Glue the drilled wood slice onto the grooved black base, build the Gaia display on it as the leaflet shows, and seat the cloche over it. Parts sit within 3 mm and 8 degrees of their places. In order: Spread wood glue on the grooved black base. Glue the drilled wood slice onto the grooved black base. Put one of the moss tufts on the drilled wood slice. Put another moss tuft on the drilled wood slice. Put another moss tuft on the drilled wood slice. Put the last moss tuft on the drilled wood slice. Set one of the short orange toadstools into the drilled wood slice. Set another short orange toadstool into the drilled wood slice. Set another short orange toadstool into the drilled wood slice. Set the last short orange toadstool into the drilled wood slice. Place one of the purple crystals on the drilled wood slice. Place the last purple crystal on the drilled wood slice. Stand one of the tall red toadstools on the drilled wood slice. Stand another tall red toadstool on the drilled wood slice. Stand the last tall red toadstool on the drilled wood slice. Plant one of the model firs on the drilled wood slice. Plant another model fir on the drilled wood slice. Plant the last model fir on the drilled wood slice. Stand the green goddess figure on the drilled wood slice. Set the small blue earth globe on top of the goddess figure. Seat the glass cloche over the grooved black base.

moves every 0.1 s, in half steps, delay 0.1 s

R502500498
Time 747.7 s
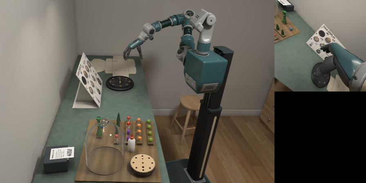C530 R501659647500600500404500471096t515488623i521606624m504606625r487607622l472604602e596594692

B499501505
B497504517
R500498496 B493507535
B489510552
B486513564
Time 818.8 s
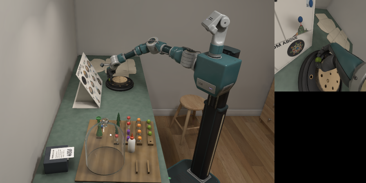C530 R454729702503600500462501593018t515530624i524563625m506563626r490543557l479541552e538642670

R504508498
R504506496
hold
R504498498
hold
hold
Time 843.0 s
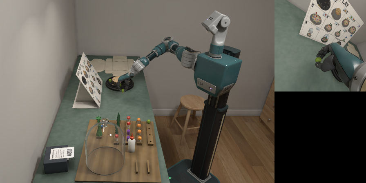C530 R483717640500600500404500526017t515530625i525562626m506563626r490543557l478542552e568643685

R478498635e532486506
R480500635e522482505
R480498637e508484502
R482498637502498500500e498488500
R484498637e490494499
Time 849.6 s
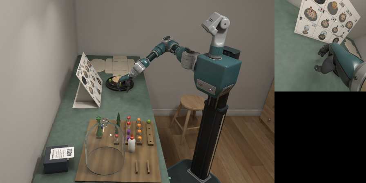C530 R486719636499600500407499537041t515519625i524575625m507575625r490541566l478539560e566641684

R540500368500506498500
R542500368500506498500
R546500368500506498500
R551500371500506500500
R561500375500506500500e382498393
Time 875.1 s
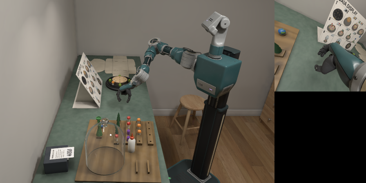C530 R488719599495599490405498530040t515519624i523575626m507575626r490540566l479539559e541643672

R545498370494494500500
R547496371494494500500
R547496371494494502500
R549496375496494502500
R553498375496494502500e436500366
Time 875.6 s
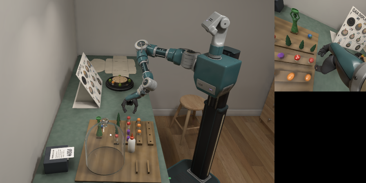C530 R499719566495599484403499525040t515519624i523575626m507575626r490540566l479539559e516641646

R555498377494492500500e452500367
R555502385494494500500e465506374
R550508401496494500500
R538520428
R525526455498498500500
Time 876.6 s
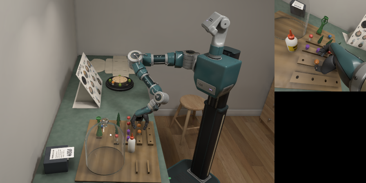C530 R514723533496598480402500519040t515519624i523575626m507575626r490540566l479539559e505646605

hold
R502498502
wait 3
R504514500500498502500t500503500i500496500m500496500
R504528498t500505500i500494500m500494500
R504534500t500505500e500514494
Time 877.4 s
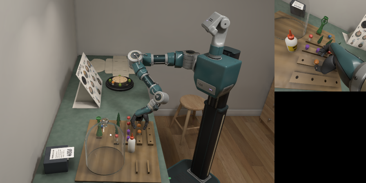C530 R514724534496598480402500519039t515520624i523574626m507574626r490540566l479539559e505646605

R502528498498500500500t500502499i500498499m500498499e500508496
R504518500t500506499i500496499m500497499r500501498l500500499
R502508500t501500500i500499500m500499500r500500501l500500501
R502502500t500504500i500497500m500497500r500500499l500500499
Rt500505499i500497499m500497499r500500497l500500497
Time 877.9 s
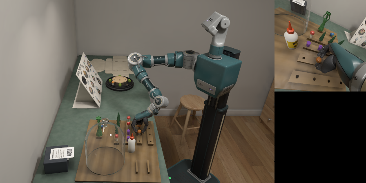C530 R514730533496598479402500518026t515527624i523567625m507568625r490540565l479539559e505649604

Rt500499500i500501500m500501500r500500501l500500501
Rt500497501r500500502l500500501
Rr500500502
Rr500500501
Rt500505500i500495500m500495500
Rt500506500
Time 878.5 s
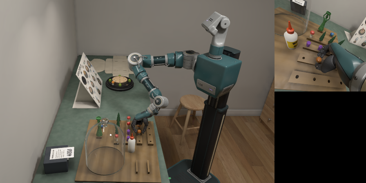C530 R514730534496598479402500518028t515525625i523568625m507568625r490540566l478539559e505649604

Rt500506500i500495500m500495500
Rt500505500i500495500m500495500
Rt500502499i500499500m500499500
Rt500507498i500497499m500498499r500500498l501500499
Rt501509497m499498498r500500497l501500497
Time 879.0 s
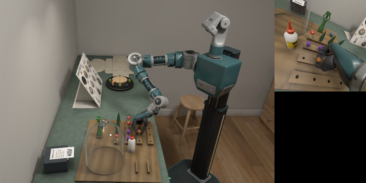C530 R514730534496598479402500518019t515529625i524563626m507563626r490540566l478539559e505649604

Ri499496499
R502488500t501509498i499495499m500496499r500500497
R502468502t501507498r500500497l500500498
R497446514500504500500i499494498r500500497l500500498
R488430531500510500500
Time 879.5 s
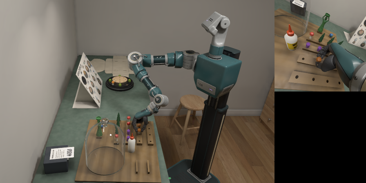C530 R514726534496598479402500519017t515531624i524563626m506563625r490540562l479539555e505648605

R476430561500518500500t501508498r500500497l500501498e506458570
R465444594502528500500
R457462620502534500500
R454476630500538500500i499496499r500501499l500501498e538492632
R454484632500538500500e551496629
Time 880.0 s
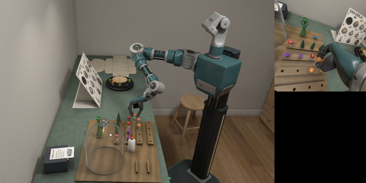C530 R505712555492598481408500539017t515530624i524563625m507562625r490540558l479540553e507640625

R456490632502538500500e559500622
R458492632502538502500r499501499e569504618
R462494632502538502500e578508609
R464496632500538502500e582508599
R464498634500540500500r500502499e585510589
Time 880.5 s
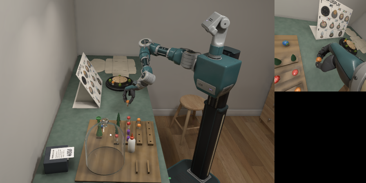C530 R494710589486598484426500567017t515530624i523563625m507562625r490541557l478541551e523640656

R462500634500540500500
R464500634502538500500
R464502634502538500500
R464502634502538502500e568514540
R464504634500538502500
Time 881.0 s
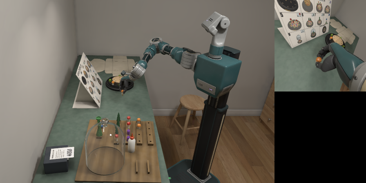C530 R484711623482598490452500588017t515530624i523563625m507562625r490543556l478541551e543642674

R466504634500538502500
R466504634502538500500
R466504634502538500500e522504509
R466506634502538500500e512506505
R466506634502540502500e502508500
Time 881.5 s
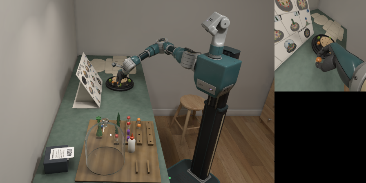C530 R474712658480598496483500599017t515530624i523563625m507562625r490543556l478541551e554644680

R466504634502538502500
R466504634502538500500
R466504634502538500500
R466504632502538500500
R469510626502536502500
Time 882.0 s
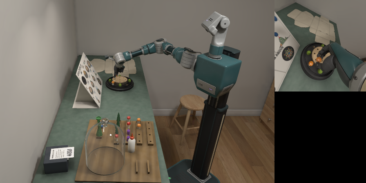C530 R465714693480598504517500599017t515531624i523563625m507562625r490543556l478541551e552645679

R473520615502532502500
R479528589502526500500
R485534553502516500500
R493528522502508502500
R500516504
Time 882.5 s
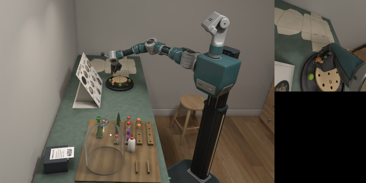C530 R459721716481598508538500592017t515531624i523563625m507562625r490543556l478541551e536643668

R504502498
hold
hold
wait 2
R508496496
R510494495
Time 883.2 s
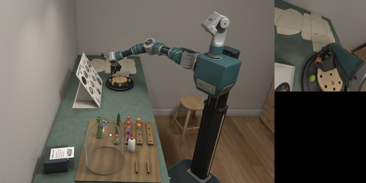C530 R459723716481598509539500592017t515531624i523563625m507562625r490543556l478541551e533643666

hold
hold
hold
R504500498
R504504498500500498500t500508498m500496498
R504506496500500494500
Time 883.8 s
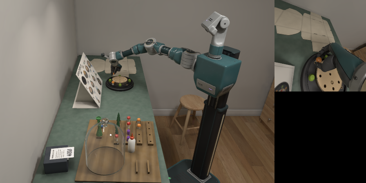C530 R459723716481598508539500592017t515531624i523563625m507562625r490543556l478541551e534643667

R504508496
R504508496
R506508498
R506508496
R506510496
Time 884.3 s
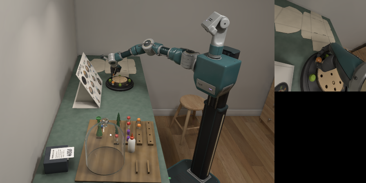C530 R459725716483598509539499592017t515530624i523563625m507562625r490543556l478541551e531643664

R506508496e489512487
R506508496e491514489
R508508498
R506506498
hold
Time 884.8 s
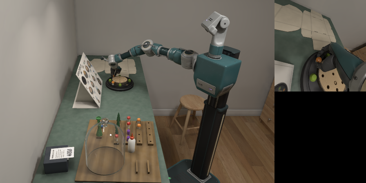C530 R459729716483598509539498592017t515531624i523563625m507562625r490543556l478541551e530645663

R504498496
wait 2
Rt500505499i500497499m500497499
Rt500502500i500499500m500499500
Rt500499500i500501500m500501500
Rt500499500i500502500m500502500
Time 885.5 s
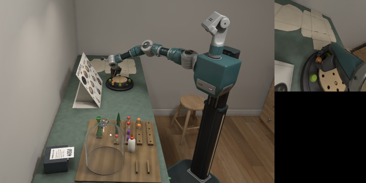C530 R459729716483598509539498592018t515530624i524563626m507563625r490543556l478541551e529645662

Rt500498500i500502500m500502500
Rt500498500i500503500m500503500
Rt500494500i500506500m500506500r500499502l500500502
Rt500491500i500509500m500509500
Rm500508500r500498506l500498505
Rr500500504l500499504
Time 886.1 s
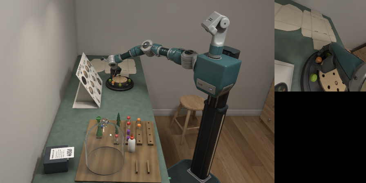C530 R459729716483598509539498592035t515522625i524572626m507572625r490542558l478541553e529645662

Rr500499503l500500503
Rr500500502l501499503
R506492496r500500502l501499503
R508478492502498500500r500500502
R513462481500496498500r500500502
R523456455500490498500
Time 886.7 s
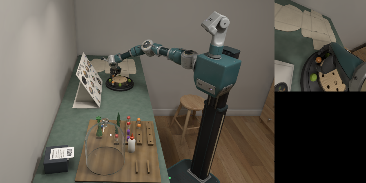C530 R459728716483598509538498592040t515519624i524574626m507575625r490541564l479539559e530644664

R532462426500484498500r500499501
R544474396500476496500r500499501
R549486379500472496500e558496535
R550494369500470496500e547498527
R550498369500468496500e529502518
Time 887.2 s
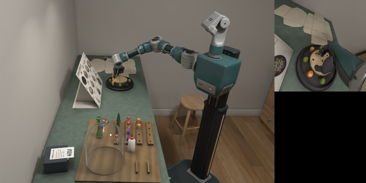C530 R467720697484599507524497597040t515519624i524574626m507575625r490540566l479539559e546640676

R550500369500468494500
R550500369500470494500
R550498367498470494500
R550498367498468494500
R548500367500468494500
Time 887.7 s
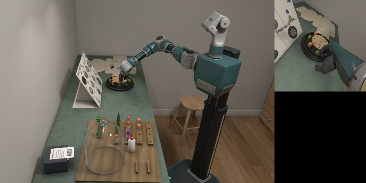C530 R479719664486599505497495600040t515519624i524574626m507575625r490540566l479539559e551640678

R548500369500470494500
R546500368500470494500
R546498368500470494500
R546498368500470494500
R546498368500470494500
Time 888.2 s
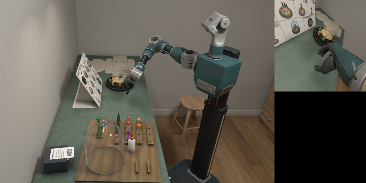C530 R491719631489599502471495595040t515519624i524574626m507575625r490540566l479539559e540640672

R545498370500468494500
R543498370500468494500e422512421
R543498370500470494500
R540496368500470496500
R542498368500470494500
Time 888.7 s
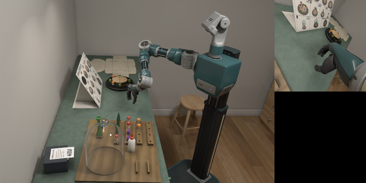C530 R502718598493600501446496584040t515519624i524574626m507575625r490540566l479539559e521644653

R538496368500470494500e441512380
R536496368498470494500e451506379
R532498370500470496500e461506378
R529504379500472496500e474512386
R524510395500476496500e486512401
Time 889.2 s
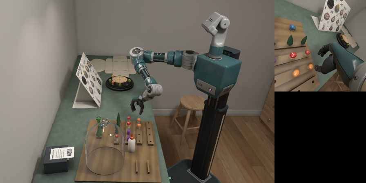C530 R511718565498600500426498567040t515519624i524574626m507575625r490540566l479539559e507647622

R516520425498484498500
R511526455498490498500
R505520480
hold
hold
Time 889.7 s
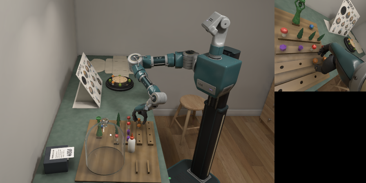C530 R514722548500600500418500557040t515519624i524574626m507575625r490540566l479539559e505651605

R504498500
hold
hold
R500500502
hold
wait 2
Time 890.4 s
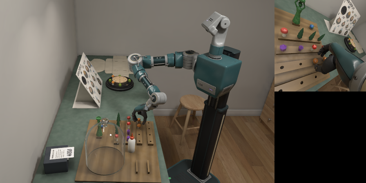C530 R514722548500600500418500557040t515519624i524574626m507575625r490540566l479539559e505651605

R502516500500498502500t500503500i500497500m500498500
R502530502t500505500i500494500m500495500
R502536502t500505500
R502528500t500501500i500499500m500499500
R502518500t500505499i500498499m500498499r500500499l500500499
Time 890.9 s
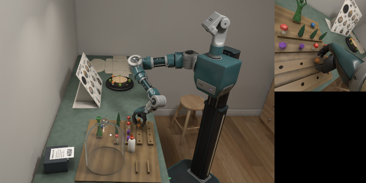C530 R514728548500600500417500556031t515524624i524569626m507570625r490540566l479539559e506653605

R502508500500500500500t500502500i500499500m500498500r500501500l501500500
R502502500t500503500i500497500m500499500
Rt501506499i499496500m499497500r500500498l500501498
Rt500499500i500501500m500499500r500499500l500500501
Ri500502500l500500501
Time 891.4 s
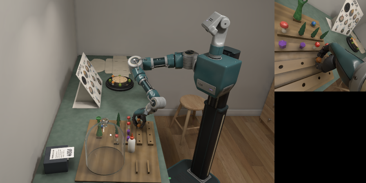C530 R514730548500600500417500556023t515529624i523566625m506568625r490540565l479540558e506655605

hold
hold
Rt500504500i500495500m500496500
Rr500501500
Rt500504500i500495500m500496500
Rt500504500i500495500m500496500
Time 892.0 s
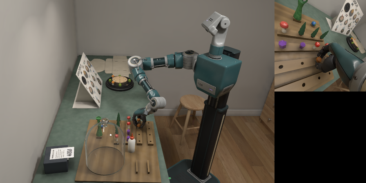C530 R514730548500600500417500556021t515528624i524565625m507565625r490540566l479539560e506655605

Rt500499500i500495500m500496500
Rt500501500i500499500m499500500
Rt501506498i499499499m500499499r500500499l500500499
Rt501510498i499498499r500500497l500500497
R502490500m500498499
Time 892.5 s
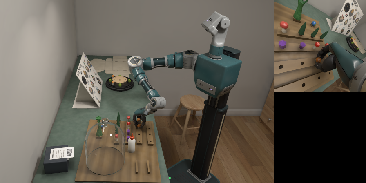C530 R514730548500600500417500556019t515528624i524562626m506563625r490540566l479539560e506655605

R502470502i500495499m500496499r500500497l501500497
R497450514500506500500r500500497l501501498e497472520
R490436535500514500500l501501498e498462542
R480442569500526500500r500500497l500500498e504464570
R472462601500538500500
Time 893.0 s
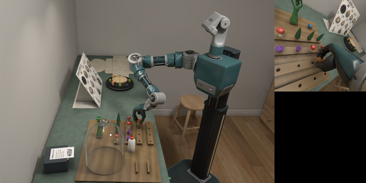C530 R513722551500600500420500560017t515530624i524562626m507563625r491540561l479540555e505650609

R469482622502546500500r499501497l500500498
R470494631502550500500
R474498631502550500500
R478500631500550500500r500501499l500501499
R480500631500550500500
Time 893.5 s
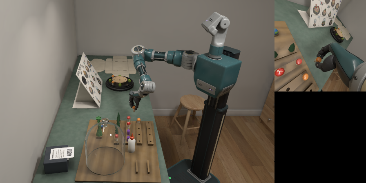C530 R505717581500600500448500586017t515530624i524562626m507563625r490541558l479540553e512646637

R480500633502550500500
R480500633502550500500
R482500633502550500500
R484500633500550502500
R484500633502548502500
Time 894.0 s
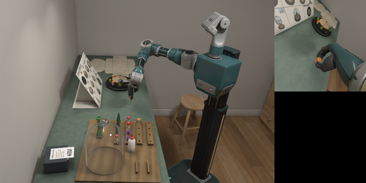C530 R499717615500600500489500599017t515530624i524562626m507563625r490542557l478541552e528643661

R484498633502548500500
R484498633500550500500
R486500633500550500500
R488500634502550500500
R488500634502550500500
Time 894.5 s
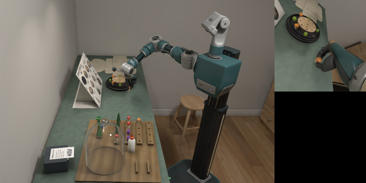C530 R494717649500600500532500595017t515530624i524562626m507563625r490542557l478541552e544639674

R486500633502550502500
R489502628502546502500
R491506616502542500500
R493514594500534500500
R494526562500524500500
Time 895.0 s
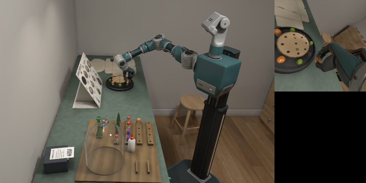C530 R491718682500600500568500573017t515530624i524562626m507563625r490542557l478541552e548637677

R498524532502512502500
R501512512
Re500520500
Re500520500
R502500498500500500500
